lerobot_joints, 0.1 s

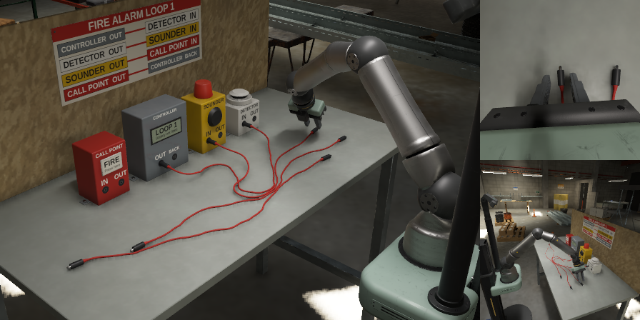R joints 11 40 -11 86 -36 43 87, 617 -308 38, 9 -57 -82, -99 -15 0, 32. Torso joints 461. Camera -378 1215 857, 58 -67 -47, -76 -66 0
{"j1.pos": 10.8, "j2.pos": 40.1, "j3.pos": -10.9, "j4.pos": 85.9, "j5.pos": -35.8, "j6.pos": 43.4, "j7.pos": 87.1, "grip.pos": 30, "t1.pos": 461.4}

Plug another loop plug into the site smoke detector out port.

{"j1.pos": 10.6, "j2.pos": 41.6, "j3.pos": -11.6, "j4.pos": 86.2, "j5.pos": -36.0, "j6.pos": 41.9, "j7.pos": 88.4, "grip.pos": 30, "t1.pos": 461.5}
